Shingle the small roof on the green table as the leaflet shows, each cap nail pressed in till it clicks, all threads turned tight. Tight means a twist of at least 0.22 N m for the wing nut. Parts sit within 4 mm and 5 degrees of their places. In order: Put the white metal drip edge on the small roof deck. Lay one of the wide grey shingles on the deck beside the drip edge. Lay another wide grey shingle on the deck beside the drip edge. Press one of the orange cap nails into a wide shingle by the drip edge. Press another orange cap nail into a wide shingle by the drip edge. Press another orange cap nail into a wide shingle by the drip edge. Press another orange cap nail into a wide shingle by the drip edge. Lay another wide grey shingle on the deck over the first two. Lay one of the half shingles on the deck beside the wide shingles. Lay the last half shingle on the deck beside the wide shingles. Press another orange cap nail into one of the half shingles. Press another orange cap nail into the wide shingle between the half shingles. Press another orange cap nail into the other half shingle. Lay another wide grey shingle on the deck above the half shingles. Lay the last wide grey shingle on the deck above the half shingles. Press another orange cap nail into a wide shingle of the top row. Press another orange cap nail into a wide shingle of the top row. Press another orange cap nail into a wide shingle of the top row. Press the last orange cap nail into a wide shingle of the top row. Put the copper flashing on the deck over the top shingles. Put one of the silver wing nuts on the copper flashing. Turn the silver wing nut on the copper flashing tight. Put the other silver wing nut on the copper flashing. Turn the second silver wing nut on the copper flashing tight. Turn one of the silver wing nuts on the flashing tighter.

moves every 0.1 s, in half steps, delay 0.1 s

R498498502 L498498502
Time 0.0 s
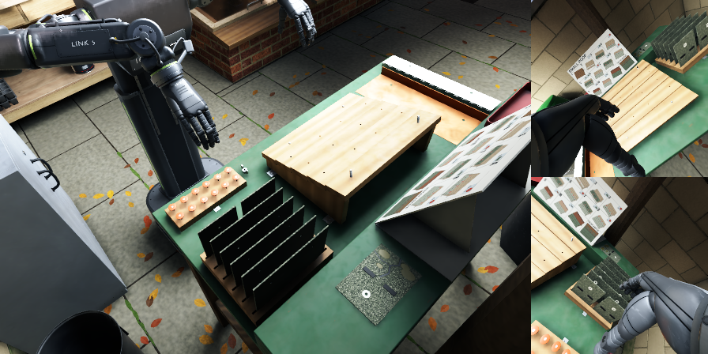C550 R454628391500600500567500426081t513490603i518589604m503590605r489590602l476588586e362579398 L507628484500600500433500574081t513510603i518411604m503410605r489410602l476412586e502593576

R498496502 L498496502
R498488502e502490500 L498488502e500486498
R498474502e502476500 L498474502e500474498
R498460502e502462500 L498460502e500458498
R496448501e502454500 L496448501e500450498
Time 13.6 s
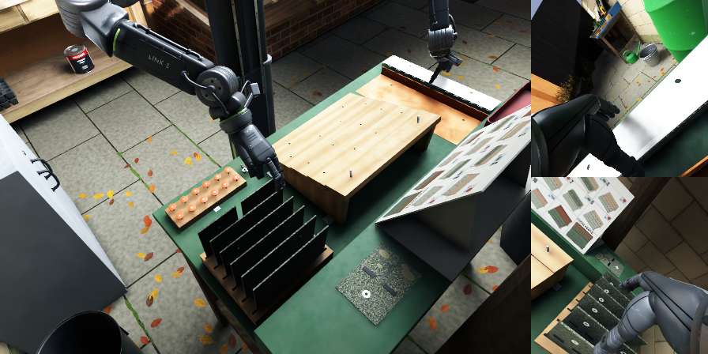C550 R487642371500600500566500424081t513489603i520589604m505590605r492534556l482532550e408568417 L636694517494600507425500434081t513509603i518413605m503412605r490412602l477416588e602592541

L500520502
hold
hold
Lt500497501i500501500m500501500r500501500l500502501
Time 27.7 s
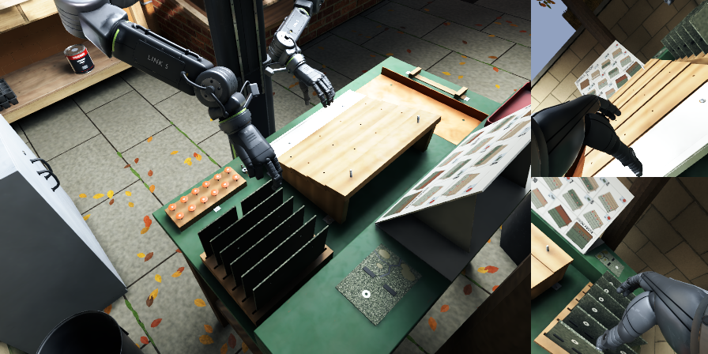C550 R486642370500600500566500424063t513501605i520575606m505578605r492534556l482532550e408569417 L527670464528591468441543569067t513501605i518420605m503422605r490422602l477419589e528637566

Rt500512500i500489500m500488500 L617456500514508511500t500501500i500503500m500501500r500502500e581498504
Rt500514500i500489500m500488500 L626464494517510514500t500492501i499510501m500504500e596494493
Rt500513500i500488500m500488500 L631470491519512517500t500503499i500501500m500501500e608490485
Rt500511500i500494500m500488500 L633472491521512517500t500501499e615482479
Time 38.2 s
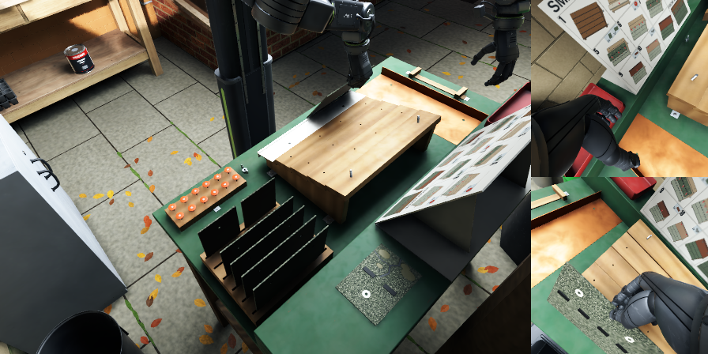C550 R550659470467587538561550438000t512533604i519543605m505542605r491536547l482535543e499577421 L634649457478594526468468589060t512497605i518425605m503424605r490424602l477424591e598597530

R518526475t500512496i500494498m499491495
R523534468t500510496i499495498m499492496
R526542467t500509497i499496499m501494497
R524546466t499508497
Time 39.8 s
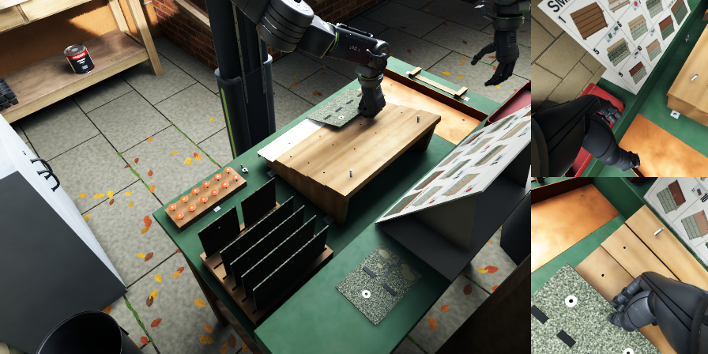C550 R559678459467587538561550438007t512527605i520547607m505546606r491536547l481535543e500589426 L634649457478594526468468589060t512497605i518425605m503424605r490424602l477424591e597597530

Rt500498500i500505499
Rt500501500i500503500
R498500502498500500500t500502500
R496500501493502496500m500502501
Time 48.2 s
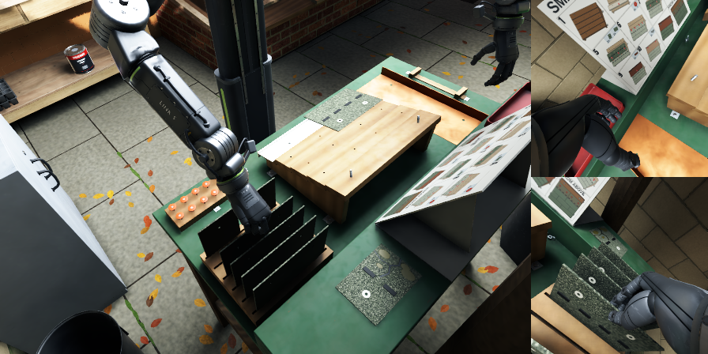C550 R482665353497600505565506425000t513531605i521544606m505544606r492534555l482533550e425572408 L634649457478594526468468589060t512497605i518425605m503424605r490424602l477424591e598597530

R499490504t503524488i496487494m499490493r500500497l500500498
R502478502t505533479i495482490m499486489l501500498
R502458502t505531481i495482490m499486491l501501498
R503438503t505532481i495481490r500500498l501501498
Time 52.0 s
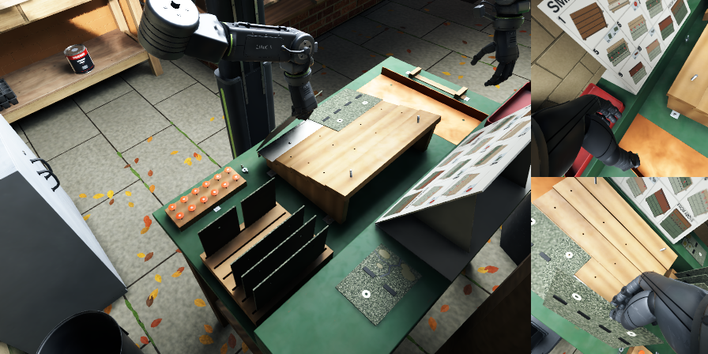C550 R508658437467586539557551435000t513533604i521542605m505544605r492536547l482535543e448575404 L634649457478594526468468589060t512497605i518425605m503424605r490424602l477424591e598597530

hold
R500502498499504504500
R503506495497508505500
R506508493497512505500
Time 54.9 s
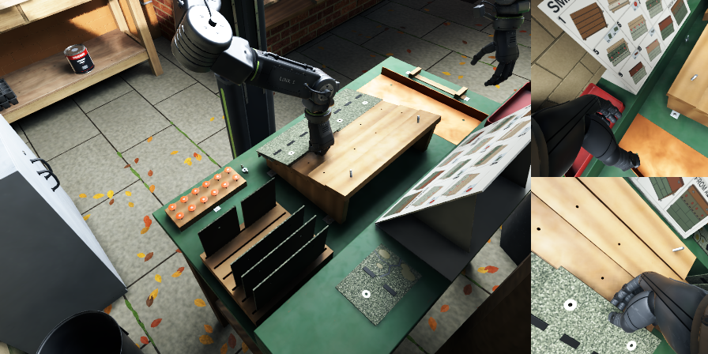C550 R519677425467586539549551430008t513528604i520548606m505548605r492536547l481535543e461585407 L634649457478594526468468589060t512497605i518425605m503424605r490424602l477424591e597597530

R498500502495496495500t500501500m500504501
R497500503490494488500t500502500e492496498
R496500501486490480500
R498498500482488478500m501505502
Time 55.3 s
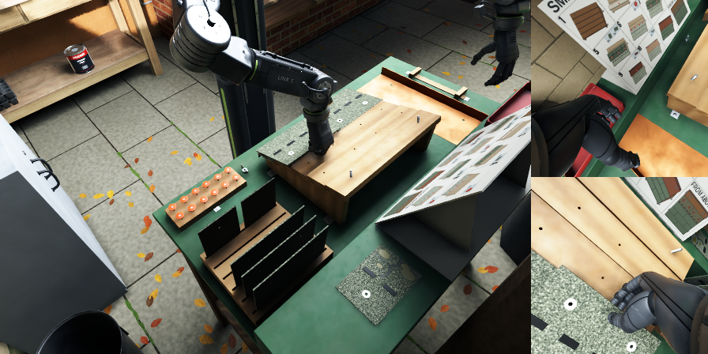C550 R519678425470589534554545429008t513529604i520549606m505549605r492536547l481535543e459585407 L634649457478594526468468589060t512497605i518425605m503424605r490424602l477424591e597597530

R501498494487490483500t500501500
R506496491492494488500
hold
R500500500498498498500
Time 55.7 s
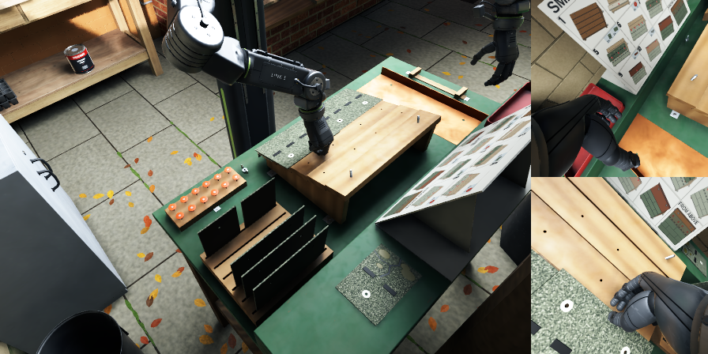C550 R520677423477593528561536429008t514530604i520549606m506551606r492536547l481535543e457585407 L634649457478594526468468589060t512497605i518425605m503424605r490424602l477424591e597597530

R492504510m500502501
R485506519
R483506521
R484506517m500502501
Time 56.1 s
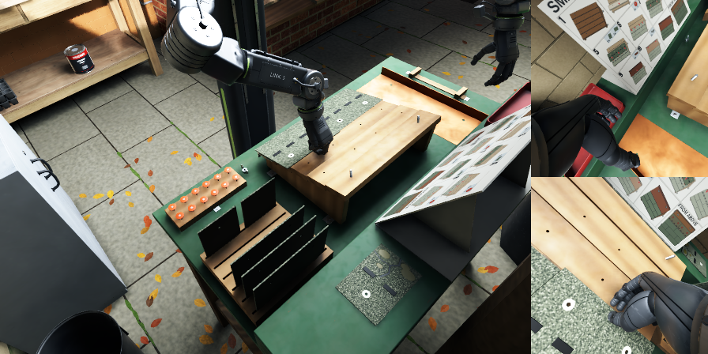C550 R518678425477593527561536430008t513530604i520549606m506551606r492536547l481535543e455586407 L634649457478594526468468589060t512497605i518425605m503424605r490424602l477424591e597597530

R487504513m500501501
R489504512
R492500510
R494492507
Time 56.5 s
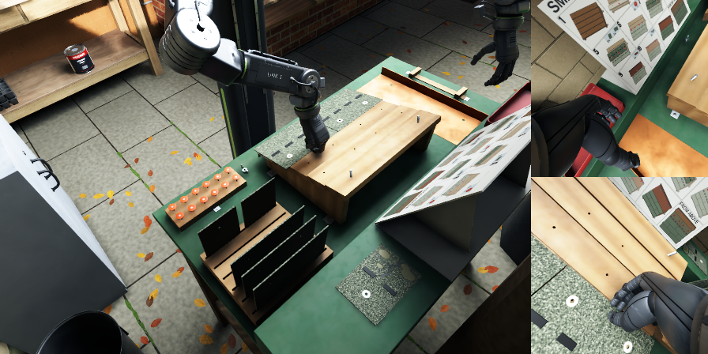C550 R517678427477593527561536429008t513530604i520549606m506550606r492536547l481535543e455586407 L634649457478594526468468589060t512497605i518425605m503424605r490424602l477424591e597597530

R494470507
R494446507i500501500m500501500r500500501l500500501e490468490
R492436508t499499500i500502500m500499499r500499503l501498502
R490440510i500501500l501498504
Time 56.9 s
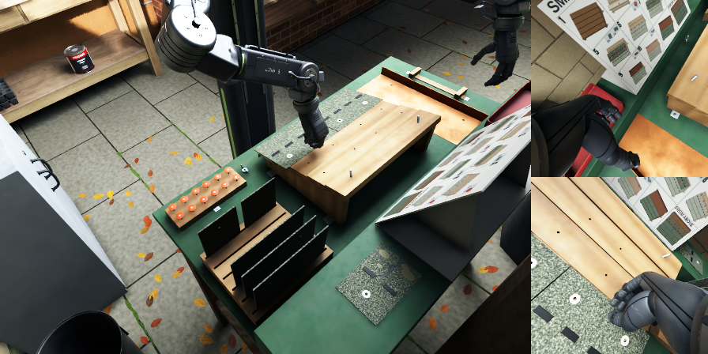C550 R516670428477593527561536430009t513529604i520550606m506551606r492535549l482534544e452582406 L634649457478594526468468589060t512497605i518425605m503424605r490424602l477424591e597597530

R492460508r500499506l500499503
R495478505l500501504
Rr500500502l500500504
Rr500500502
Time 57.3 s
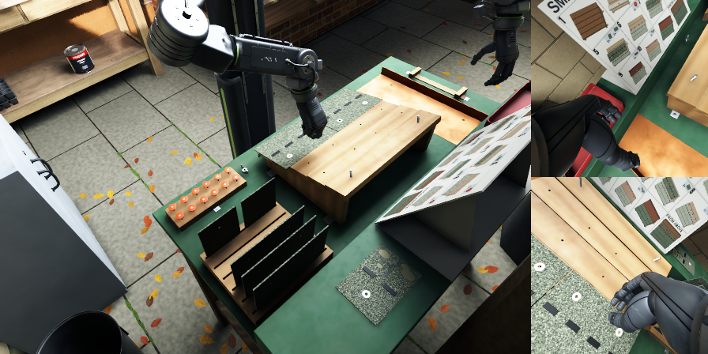C550 R516666428477593527561536430009t513529604i520550606m506551606r492534553l482533549e451580405 L634649457478594526468468589060t512497605i518425605m503424605r490424602l477424591e597597530

hold
hold
Rt500499500i500502500m499499499
Rt499491502i499511502m499493494
Rt500477502i498525502m499485479
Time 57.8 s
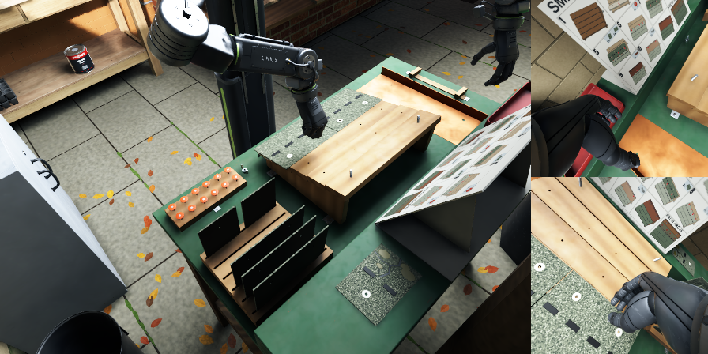C550 R516666428476593527561536430015t512524605i520556607m505546602r492534555l482533550e451580405 L634649457478594526468468589060t512497605i518425605m503424605r490424602l477424591e597597530

Rt500467500i496533499m500487467r500500501
Rt500469497i496528496m501494466
Rt500480497i495516496m501500479
Ri496506498m500500491
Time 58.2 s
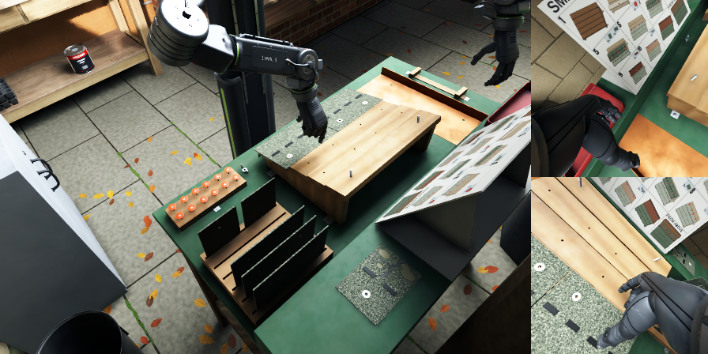C550 R516666428476593527561536430057t512493604i516587605m505536566r492534555l482533550e451580405 L634649457478594526468468589060t512497605i518425605m503424605r490424602l477424591e597597530

Rm500500496
Ri499500500
R492502500498502500500t500505501i499495501
R480504500496506499500t501509500i500490499
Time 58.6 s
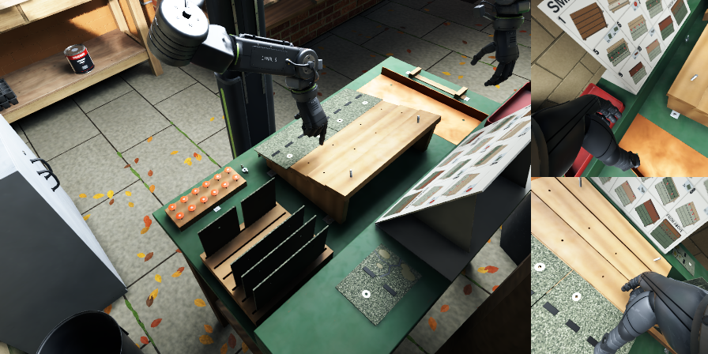C550 R515667428477593527561536429056t512492604i513586605m505536562r492534555l482533550e451580405 L634649457478594526468468589060t512497605i518425605m503424605r490424602l477424591e597597530

R454510496493514496500t501512496i500489496
R426518492487522493500t500513489i500488489
R402524490481528492500t500511487i500489488e419516515
R386528489478532489500t500510490i500490491e409514521
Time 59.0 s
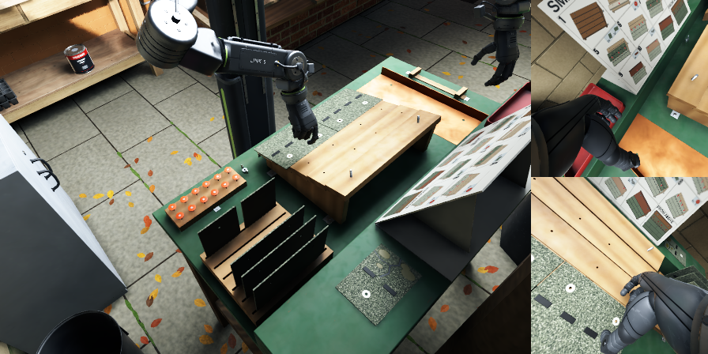C550 R506669427482596523554530421034t513507595i513571595m505536562r492534555l482533550e441582406 L634649457478594526468468589060t512497605i518425605m503424605r490424602l477424591e598597530

R377530489476536488500t501511495i501490496
R376532488476536488500t501509499i501494500
R376532488476536488500t500504499i500497499m500500499r500500499
R376532488476536488500t499499500i500498500m500501500r499500500
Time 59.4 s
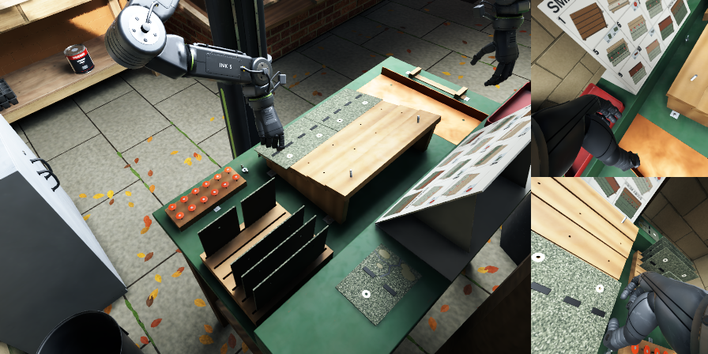C550 R485675424493599513538515408020t514517591i514562592m505536562r492534555l482533550e425584411 L634649457478594526468468589060t512497605i518425605m503424605r490424602l477424591e597597530

R376536488477534491500t500501500i500497500
R378540487481528492500m500500501
R388546487487520495500t501503500
R402550488493512496500t500501499i500498499m500499500
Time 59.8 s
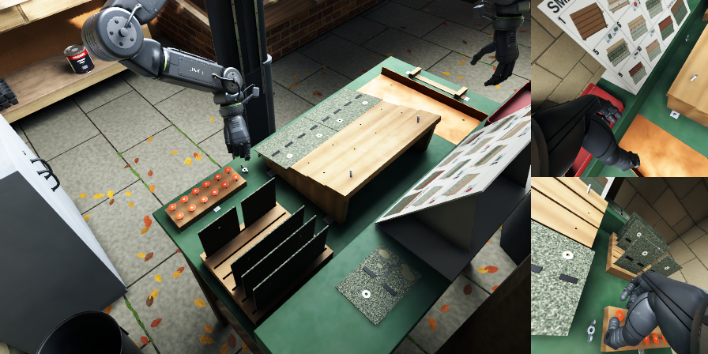C550 R465681421499600502521502402018t514518591i514559592m505537563r491534555l482533550e413584417 L634649457478594526468468589060t512497605i518425605m503424605r490424602l477424591e597597529

R426548492496506499500t500503499i501496499m500500497r500500498l501500498
R452540495t500501500i500501500m500500499r501500500l501500500
R476526499i500502500
Rm500500502r500500501l500500501
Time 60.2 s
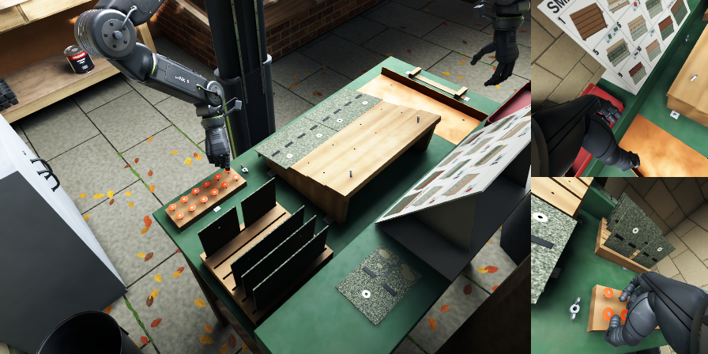C550 R455689420500600501519501402015t514520590i514559591m505536561r492534555l482533549e411586419 L634649457478594526468468589060t512497605i518425605m503424605r490424602l477424591e597597529

Rm500500501
hold
hold
R500504502
R500512502
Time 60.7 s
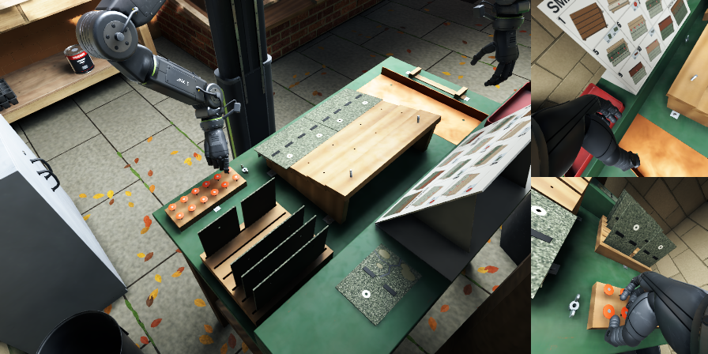C550 R455689420500600501519501402016t514519590i514560591m505536562r491534555l482533550e411586419 L634649457478594526468468589060t512497605i518425605m503424605r490424602l477424591e597597529

R500522502
R502528500e507524506
R502526500
R500520502
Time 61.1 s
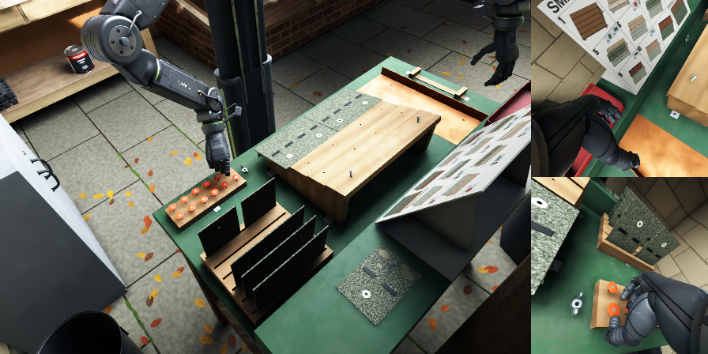C550 R455694420500600501519501402016t514519590i514560591m505536562r491534555l482533550e412589420 L634649457478594526468468589060t512497605i518425605m503424605r490424602l477424591e597597529

R500510502498500500500
hold
hold
R500500502t500503500i500498500
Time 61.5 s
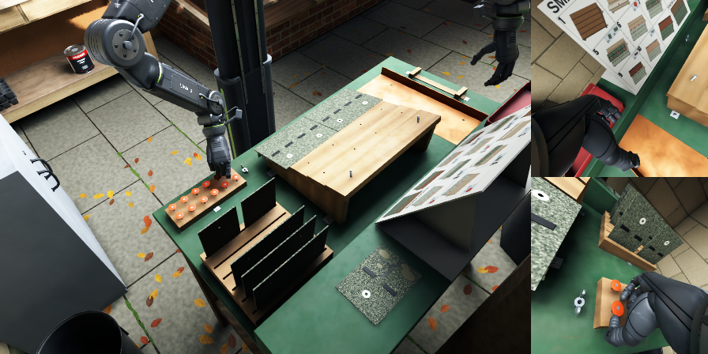C550 R455695419500600500519500402016t514520591i514559591m505536562r491534555l482533550e413591420 L634649457478594526468468589060t512497605i518425605m503424605r490424602l477424591e597597529

Rt500505500i500495500
hold
Rt501503500i501496501
Ri501496500
Rt500498499i500499499
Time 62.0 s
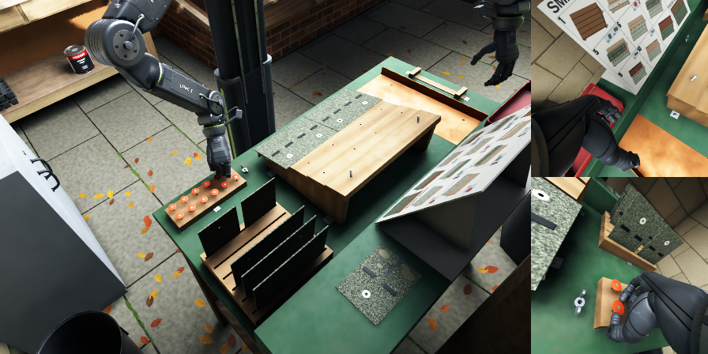C550 R455695420500600500519500402009t514524591i515555592m505536562r491534555l482533550e413591420 L634649457478594526468468589060t512497605i518425605m503424605r490424602l477424591e597597529

Rt500501499i500497498m500500498r500500498l500500499
Rm500500497l500500498
Rt500504499i500497499r500500497l501500498
R500492502m500500497l501500498
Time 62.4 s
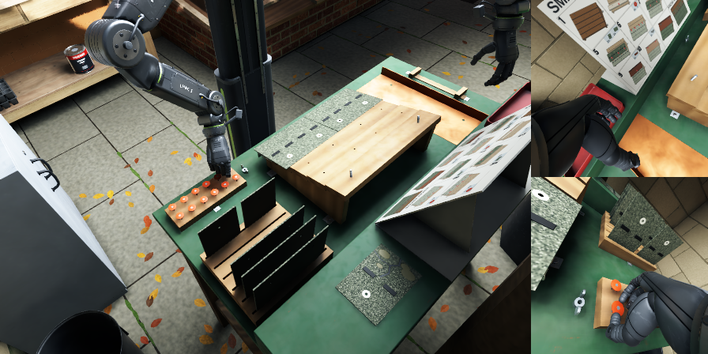C550 R455695420500600500519500402009t514523590i515554591m505537560r491534554l482533549e413591420 L634649457478594526468468589060t512497605i518425605m503424605r490424602l477424591e597597529

R500482502i500497500m500500497r500500498l501500498
R502460502r500500498l500500498
R507442506t500503499i500496499m500500498r500500498l500500498
R527428516500496500500i501496499m500500498r500501498
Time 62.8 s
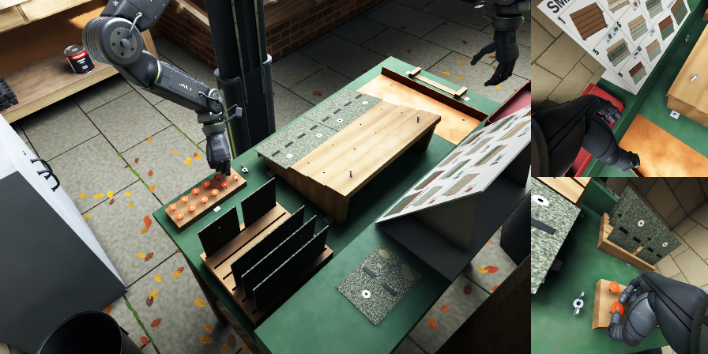C550 R455691420500600500519500402008t514524590i515553591m505537557r492534551l482533546e410587420 L634649457478594526468468589060t512497605i518425605m503424605r490424602l477424591e597597529

R553426530498490500500m500501498l500501499
R575438541498480500500
R589454549496470499500e536520484
R600472555494462499500
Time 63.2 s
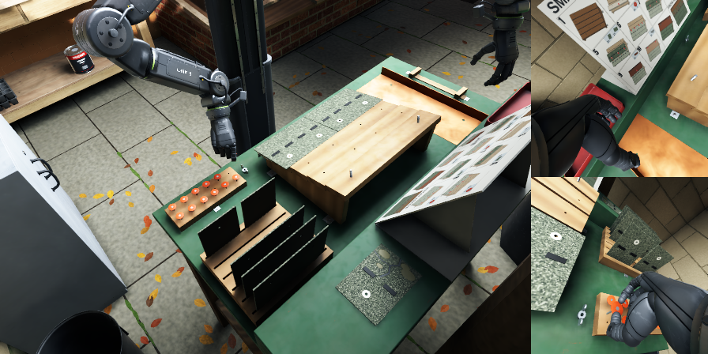C550 R464680424500600499526499403008t514524590i515553592m505537555r492535550l482534545e411586420 L634649457478594526468468589060t512497605i518425605m503424605r490424602l477424591e597597529

R604482558494458501500
R606488559494454501500
R606488559494454501500
R606488559494454499500
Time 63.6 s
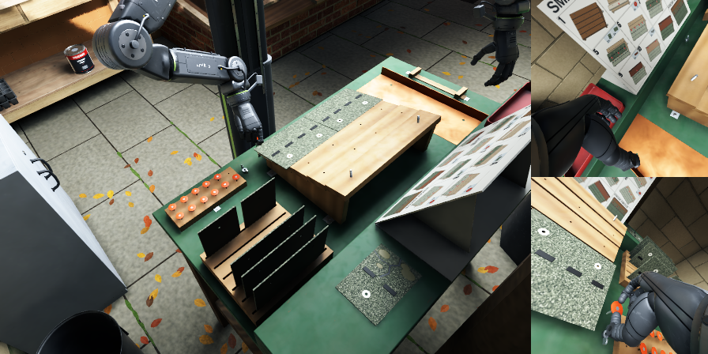C550 R484677435500600495551496414008t514524590i515553592m505538555r492535550l482534545e422594417 L634649457478594526468468589060t512497605i518425605m503424605r490424602l477424591e597597529

R603488560494454499500
R604488558494454499500
R604490558494454499500
R604490558494454499500
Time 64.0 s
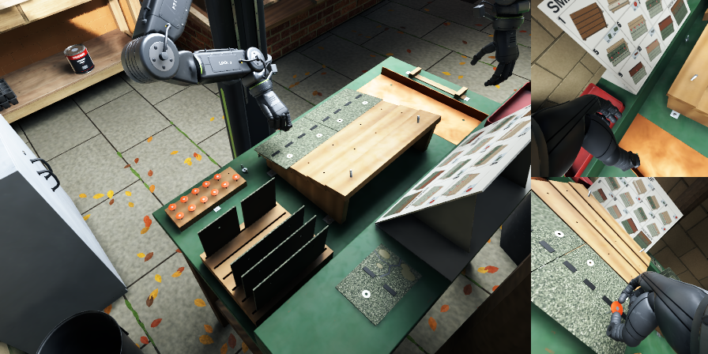C550 R502675444502600492572493431008t514524590i515553592m505538555r492535550l482534545e435601416 L634649457478594526468468589060t512497605i518425605m503424605r490424602l477424591e597597529

R604490558494454499500
R604488558494452499500e597516499
R604488558494452499500e600508500
R604488558494454499500e602502502
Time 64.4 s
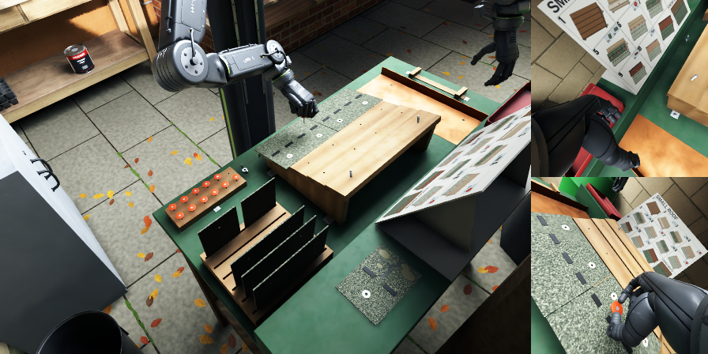C550 R518674453504599489587491451008t514524590i515553592m505538555r492535550l482534545e451605416 L634649457478594526468468589060t512497605i518425605m503424605r490424602l477424591e597597530

R602488558494454501500e601498506
R602488558494454501500e600492510
R602488558494454499500e599488514
R602488558494454499500e598484518
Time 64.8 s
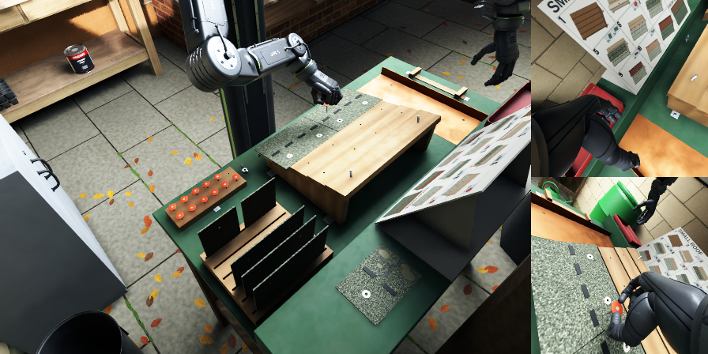C550 R536672462507599487597490476008t514524590i515553592m505538555r492535550l482534545e468604418 L634649457478594526468468589060t512497605i518425605m503424605r490424602l477424591e597597530

R602488556494454499500e598478520
R599494553494458499500e595478525
R593502550496464499500
R576514537498474500500
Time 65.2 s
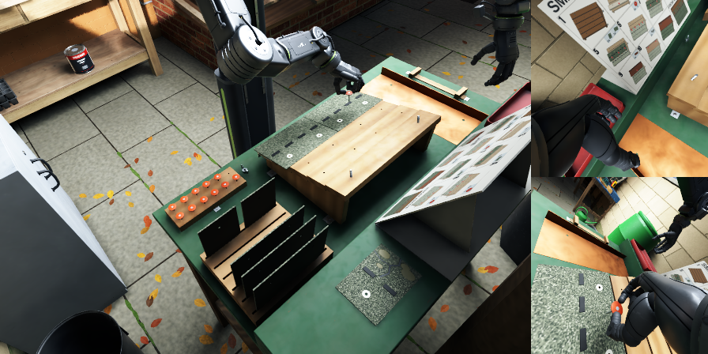C550 R553671472511598485599489503008t514524590i515553592m505538555r492535550l482534545e485601422 L634649457478594526468468589060t512497605i518425605m503424605r490424602l477424591e597597530

R558522525500484500500
R534524514
R517520506
hold
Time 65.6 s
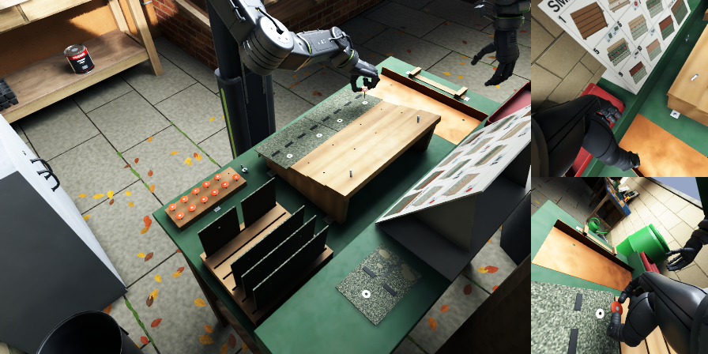C550 R564674476512598486599490512008t514524590i515553592m505538555r492535550l482534545e491602427 L634649457478594526468468589060t512497605i518425605m503424605r490424602l477424591e598597530

hold
hold
Rt501503500i500496498r500501499l500500499
hold
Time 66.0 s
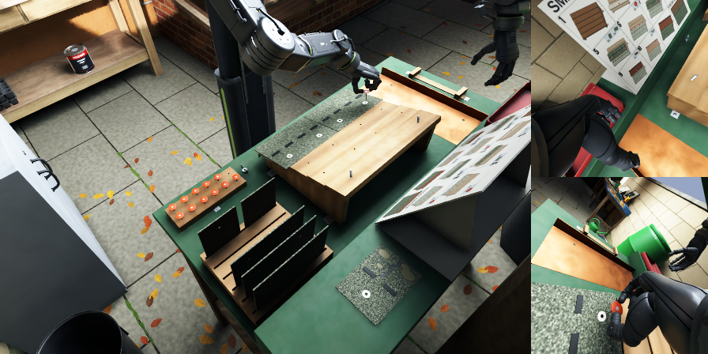C550 R564675476512598486599490512008t514524590i515553592m505538555r492535550l482534545e491603427 L634649457478594526468468589060t512497605i518425605m503424605r490424602l477424591e597597530

hold
hold
hold
R496500499
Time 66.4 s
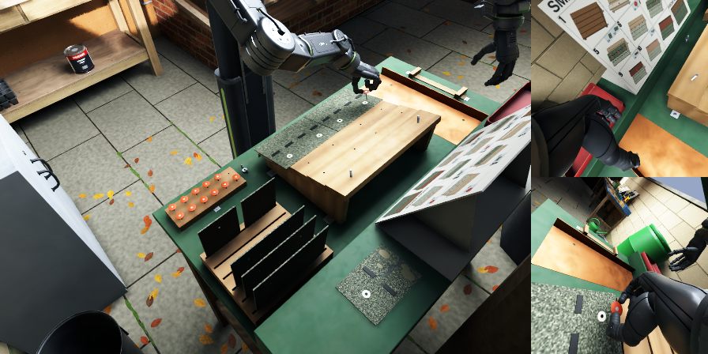C550 R564675476512598486599490512008t515524591i515552591m505538555r492536549l482534544e491603427 L634649457478594526468468589060t512497605i518425605m503424605r490424602l477424591e597597530

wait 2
R496500501498500502500
R494500501495500505500
R494502501492500506500
R496506501492500506500
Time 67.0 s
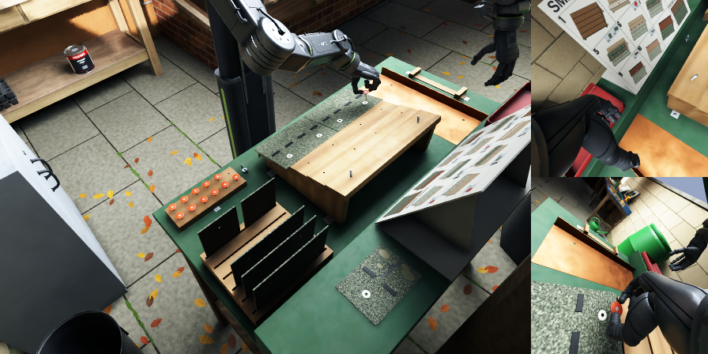C550 R564676476511598484599491512008t515524591i515552591m505538555r492536549l482534544e492602428 L634649457478594526468468589060t512497605i518425605m503424605r490424602l477424591e597597530

R498510500493502505500
R498510500
R498510500498500502500
R498510498
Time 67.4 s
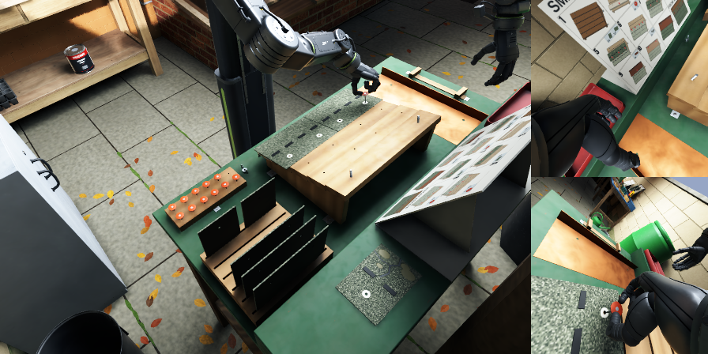C550 R563677476508598481599494512008t515524591i515552591m505538555r492536549l482534544e493603429 L634649457478594526468468589060t512497605i518425605m503424605r490424602l477424591e597597530

R498510498
R498508500
R498508500
R498506500
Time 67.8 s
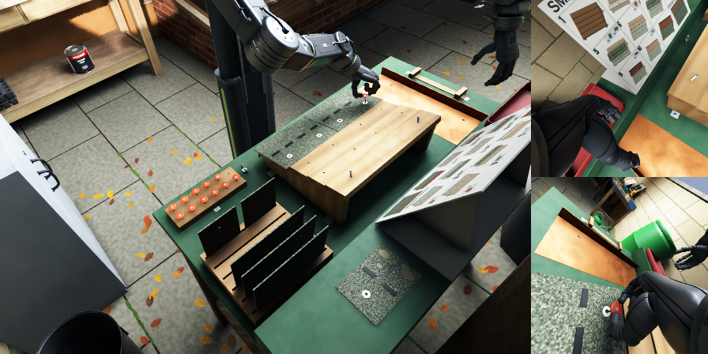C550 R564679476508598480599495512009t515524591i515552591m505538555r492536549l482534544e493604430 L634649457478594526468468589060t512497605i518425605m503424605r490424602l477424591e597597530

R498504500
R498502500
hold
hold
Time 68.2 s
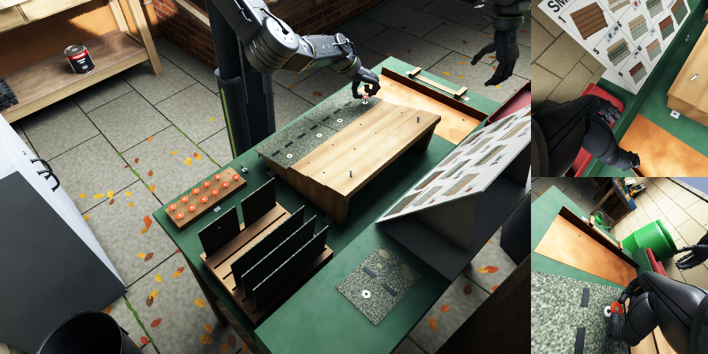C550 R564680476508598480599495512009t515524592i515552591m505538555r492536549l482534544e493604430 L634649457478594526468468589060t512497605i518425605m503424605r490424602l477424591e597597530

hold
R498508498502500498500t500505497m500500501r500500501l501500501e500500500
R499516496505500495500m500499502r500499502l501500502e496506501
R499526496508500494500m500499503
R499532494508500494500r500499502l500499502
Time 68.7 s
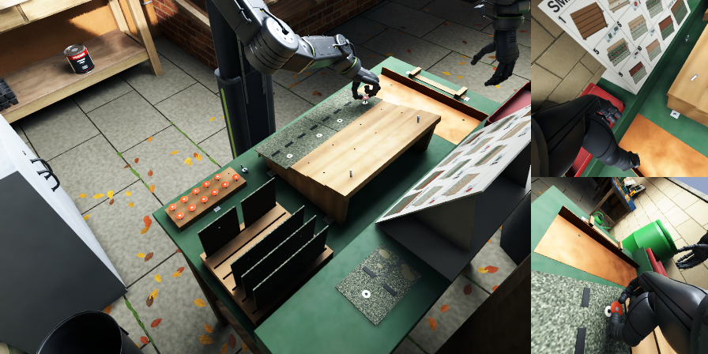C550 R564681476509598482599493512008t515524591i515553591m505537556r492535550l482534545e492605430 L634649457478594526468468589060t512497605i518425605m503424605r490424602l477424591e597597530

R499532494506498493500m500500502
R499532494r500500501
R499528494t500503500i501495499r500500501l500500501
R501522496
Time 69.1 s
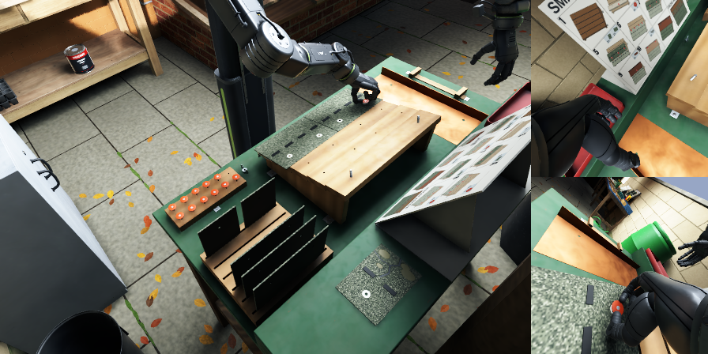C550 R565685475513598485599489513008t515525589i515554590m505537558r492534552l482533547e490607431 L634649457478594526468468589060t512497605i518425605m503424605r490424602l477424591e597597529

hold
Rm500500501
hold
hold
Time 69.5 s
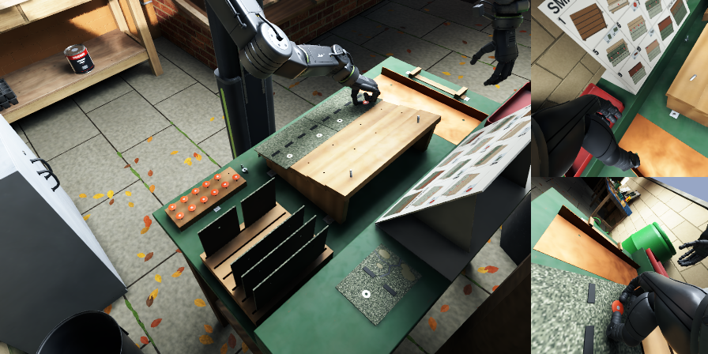C550 R565685475513598485599489513008t515524589i515554590m505537559r492534552l482533547e490608431 L634649457478594526468468589060t512497605i518425605m503424605r490424602l477424591e597597529

R498508498t500502500i500497500
R496502499t500501500i500499500m500500499
R496498499t500499500i500501500
Rt500498500i500502500
R498496500t500496501i500503500
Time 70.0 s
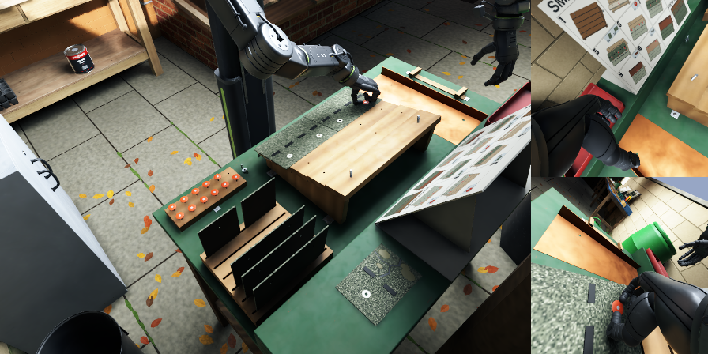C550 R565685475513598485599489513008t515524589i515554590m505537558r492534552l482533547e490608430 L634649457478594526468468589060t512497605i518425605m503424605r490424602l477424591e597597529

R496494501t499496501i499504500
R495490503t499491501i499507501m500500502r500500501l500500501
R491482502t498491501m500500503r500500502
R482472498502504500500t499495500i499504501m500500503l500500501
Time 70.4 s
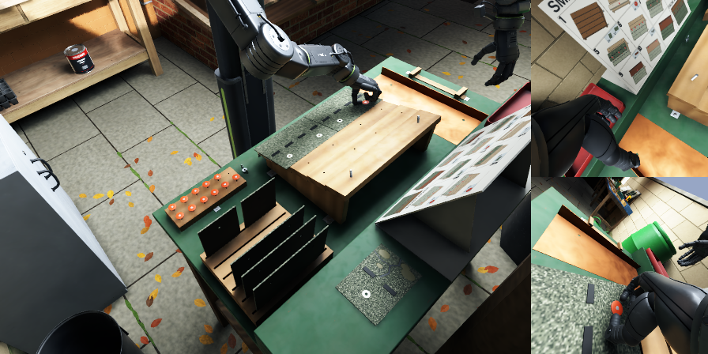C550 R564684475513598485599489513019t514517590i514561590m505536560r492534553l482533548e490607430 L634649457478594526468468589060t512497605i518425605m503424605r490424602l477424591e598597530

R469462491502510500500t500503500i500499501m500500502r500499502l501500502e481484475
R444466477504522499500t500506499i500495499l501500501e458490466
R420474464504532499500t500501500i500499500m500500501r500500501l500500501e435500463
R398488452506540499500t500502500i500498500e414510462
